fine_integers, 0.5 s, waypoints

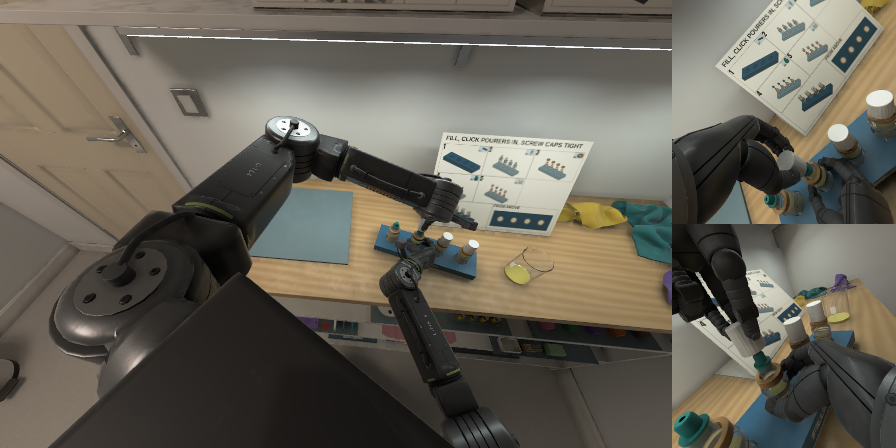R 563 65 907, 73 51 -46, 57 -82 0, 29, tips 13 17 104, 20 59 105, 5 59 105, -8 35 48, -18 34 43. L 566 70 994, 0 0 -100, -98 -22 0, 19, tips 13 -23 104, 21 -54 105, 6 -55 105, -8 -35 47, -18 -35 42. Base. Head 36 52. Camera 115 45 1480, 49 36 -79, 59 -81 0
56350,6480,90696,-23358,-7221,-14212,2892,1340,1737,10442,2011,5916,10547,536,5863,10516,-836,3462,4760,-1811,3386,4333,56613,6953,99376,-24498,19630,-38,1881,1306,-2297,10419,2050,-5407,10529,608,-5468,10524,-811,-3546,4670,-1811,-3486,4249,0,0,0,6263,9102

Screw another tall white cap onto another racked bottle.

56366,6453,90689,-23357,-7225,-14209,1446,1580,4584,9459,1825,4367,10122,463,4323,9920,-843,3475,4731,-1778,3389,4335,56610,6956,99368,-24494,19633,-28,404,1584,-5102,9283,1806,-3985,10008,487,-4006,9890,-820,-3564,4652,-1784,-3485,4242,-6,-4,0,6257,9102
